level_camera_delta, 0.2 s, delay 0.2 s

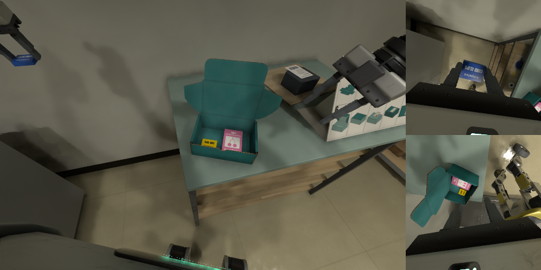R 265 243 273, -48 88 4, 39 26 -88, 50. L -515 205 458, -7 97 25, 97 0 26, 51. Base. Head 10 51. Camera 492, 0 78 63, 100 0 0

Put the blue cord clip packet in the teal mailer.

R500536500 L500536500500500500491 B500500500 E501500
